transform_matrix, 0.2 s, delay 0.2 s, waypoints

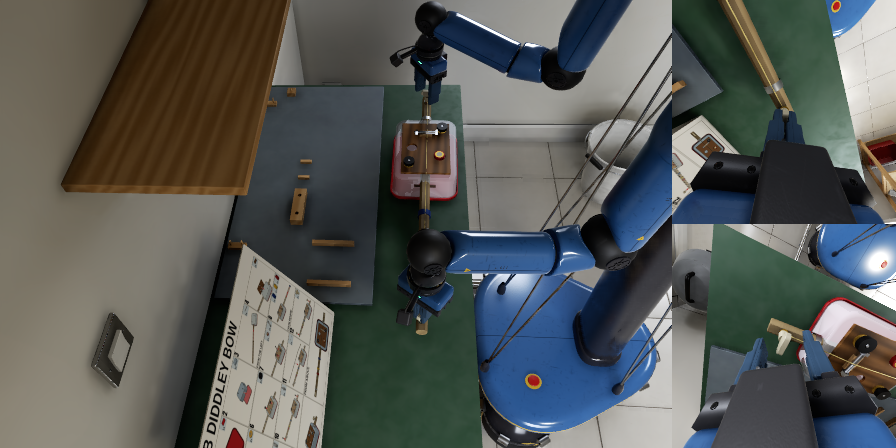R 423 -373 99, 0 1 -100, -53 85 1, 52. L 442 279 97, 0 -1 -100, -80 60 -1, 7. Base. Camera 493 830 1142, 11 -59 -80, -99 -8 -8
right matrix: -0.846 -0.533 -0.004 0.423 -0.534 0.846 0.005 -0.373 0.000 0.007 -1.000 0.099; gripper: 0.052
left matrix: -0.597 -0.803 0.003 0.442 -0.803 0.596 -0.006 0.279 0.003 -0.006 -1.000 0.097; gripper: 0.007
base: 0.000 0.000 0.000

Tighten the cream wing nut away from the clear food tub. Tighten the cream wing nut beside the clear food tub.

right matrix: -0.534 -0.846 -0.006 0.423 -0.846 0.534 0.003 -0.374 0.000 0.007 -1.000 0.099
left matrix: -0.605 -0.796 0.002 0.441 -0.796 0.605 0.000 0.279 -0.001 -0.001 -1.000 0.096; gripper: 0.000
